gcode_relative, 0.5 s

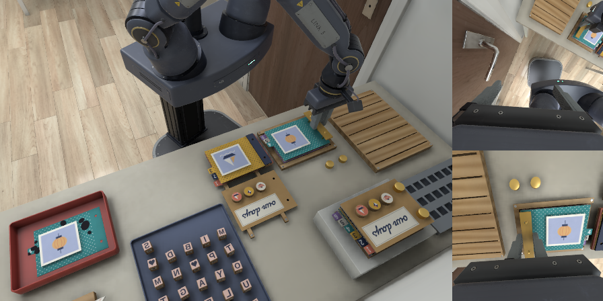R 480 3 55, 0 0 -100, -35 -94 0, 21. L 273 270 355, 0 0 -100, 0 -100 0, 110. Base. Camera 677 -570 668, -41 42 -81, 71 70 1

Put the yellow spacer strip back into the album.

T1 G91 G1 X-0.2 Y0.4 Z-19.5 A0.0 B0.0 C0.0 S13.3
